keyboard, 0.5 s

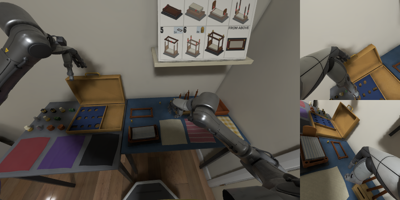R 140 501 376, -7 99 8, -67 -11 74, 9, tips 16 33 134, 17 69 135, 7 47 80, -11 43 71. L -357 259 459, 0 100 0, 7 0 -100, 104, tips 9 10 133, 25 -112 135, 7 -113 135, -11 -113 131. Base. Head -4 45. Camera 631, 0 71 71, 100 0 0

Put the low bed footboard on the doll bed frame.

R> d84 f10 w41 e16 j1
